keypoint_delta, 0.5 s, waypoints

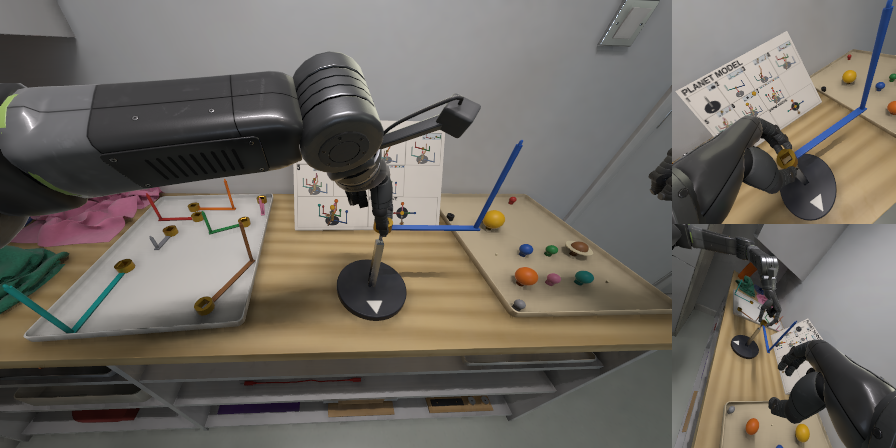R 435 129 230, -28 95 13, -86 -31 39, 42, tips 15 18 124, 24 75 125, 6 75 125, -10 40 66, -21 39 60. L 86 227 301, 29 96 -3, -16 1 -99, 24, tips 15 -29 124, 24 -67 126, 6 -68 124, -10 -43 56, -22 -42 51. Base. Head -6 20. Camera 1174, 2 61 79, 100 -3 0

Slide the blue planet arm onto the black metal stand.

R500500500496498502503501498t500500500i500500500m500500500r500500501l500500500 L492600501517495511512495482t503475492i498514495m500510496r500501500l501501501 B500500500
